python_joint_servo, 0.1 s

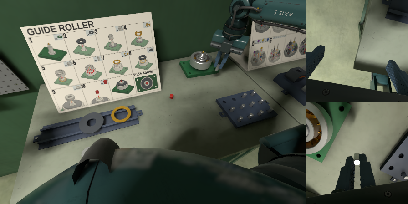R joints 106 65 -113 86 -83 82 -112, 482 -421 106, 0 0 -100, -75 -66 1, 11. L joints 105 91 -97 133 -85 96 -138, 300 353 146, 0 0 -100, 0 -100 0, 110. Torso joints 395. Base. Head -17 52. Camera 102 -22 466, 59 -18 -78, -29 -96 0
right.servo_j([1.844, 1.128, -1.966, 1.501, -1.446, 1.439, -1.949])
right.gripper.move(0.011)
left.servo_j([1.831, 1.584, -1.695, 2.320, -1.480, 1.672, -2.400])
left.gripper.move(0.110)
torso.move(0.395)
base.move(0.000, 0.000, 0.000)
head.move(-0.299, 0.901)

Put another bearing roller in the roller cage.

right.servo_j([1.795, 0.970, -1.933, 1.293, -1.405, 1.439, -2.002])
right.gripper.move(0.008)
